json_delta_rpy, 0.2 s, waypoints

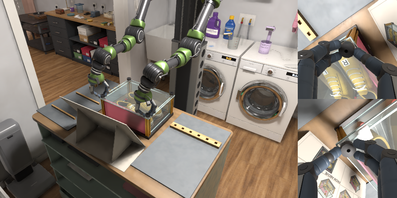R 684 -163 1031, -16 9 -98, -86 48 18, 19, tips 0 -18 145, 12 18 146, -12 18 146. L 685 161 1030, -14 12 -98, 75 -63 -18, 19, tips 0 18 144, 12 -19 146, -12 -16 146. Base. Camera 1463 703 1748, -69 -47 -55, -56 83 0

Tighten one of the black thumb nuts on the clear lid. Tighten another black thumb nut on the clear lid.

{"right": {"position": {"x": -0.5, "y": -0.7, "z": -0.1}, "rotation": {"roll": -0.3, "pitch": -0.4, "yaw": -31.5}, "grip": 0.03, "thumb": {"thumb_x": 0.0, "thumb_y": 6.1, "thumb_z": -2.0}, "index": {"index_x": 0.0, "index_y": -5.4, "index_z": -1.9}, "middle": {"middle_x": 0.0, "middle_y": -4.8, "middle_z": -0.8}}, "left": {"position": {"x": -0.4, "y": -0.9, "z": -0.1}, "rotation": {"roll": -0.3, "pitch": -0.4, "yaw": -31.0}, "grip": 0.03, "thumb": {"thumb_x": 0.0, "thumb_y": -6.0, "thumb_z": -2.0}, "index": {"index_x": 0.0, "index_y": 8.8, "index_z": -2.7}, "middle": {"middle_x": 0.0, "middle_y": 4.0, "middle_z": -1.0}}}
